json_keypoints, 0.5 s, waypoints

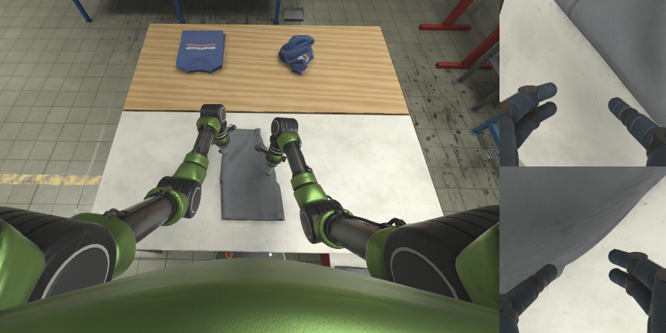R 497 -98 915, 14 -1 -99, 92 -37 13, 55, tips 0 -37 145, 12 36 146, -12 36 146. L 597 155 915, 27 29 -92, -72 -57 -39, 55, tips 0 37 146, 12 -36 147, -12 -36 147. Base. Head 0 66. Camera 94 0 1800, 40 0 -91, 0 -100 0
{"right": {"points": [480.6, -96.5, 1033.7, 462.7, -84.1, 909.8, 532.0, -111.7, 919.9], "thumb": [0.0, -36.6, 145.3], "index": [11.5, 35.6, 146.3], "middle": [-11.5, 35.9, 146.4]}, "left": {"points": [564.9, 121.1, 1025.1, 569.9, 134.1, 900.1, 624.6, 176.9, 929.5], "thumb": [0.0, 36.9, 145.7], "index": [11.5, -35.8, 146.6], "middle": [-11.5, -35.7, 146.7]}, "base": [0.0, 0.0, 0.000], "head": [0.001, 1.151]}

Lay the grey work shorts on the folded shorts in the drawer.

{"right": {"points": [466.4, -94.5, 998.6, 439.9, -92.0, 875.6, 515.4, -97.3, 882.7], "thumb": [0.0, -37.5, 145.3], "index": [11.5, 36.2, 146.2], "middle": [-11.5, 36.2, 146.5]}, "left": {"points": [478.1, 114.3, 996.2, 458.7, 116.0, 871.9, 533.5, 121.2, 883.5], "thumb": [0.0, 37.1, 145.7], "index": [11.5, -36.1, 146.7], "middle": [-11.5, -36.0, 146.8]}, "head": [0.003, 1.151]}
